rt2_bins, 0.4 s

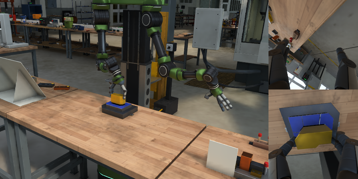R 370 117 1015, -1 -3 -100, -12 -99 3, 87, tips 0 -53 145, 12 51 147, -12 52 147. L 247 825 1026, 19 62 -77, -83 -32 -46, 126, tips 0 75 145, 12 -74 147, -12 -74 147. Base. Camera 1803 992 1621, -84 -44 -32, -47 88 2

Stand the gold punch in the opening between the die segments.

0 128 129 125 129 128 128 108 128 128 128 128 128 128 128 128 128 128 128 128 128 128 128 0 128 128 128 128 128 128 128 128 128 128 128 128
